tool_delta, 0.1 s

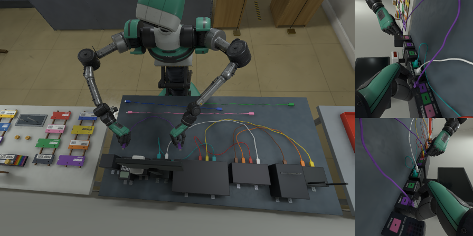R -370 841 235, -12 71 -69, 99 1 -17, 4, tips 15 33 124, 16 60 126, 6 45 63, -10 43 57, -22 42 51. L -59 844 224, 11 72 -69, 99 0 16, 3, tips 16 -35 124, 16 -61 126, 7 -45 63, -10 -43 56, -22 -42 51. Base. Camera 939, -8 91 41, 100 8 0

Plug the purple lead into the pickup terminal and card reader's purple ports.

R499512500496500496496t501507498i501492498m500500500r500500500l501499500 L494497503508500509497t502483495i502517494m500500500r500500500l500500500 B500500500
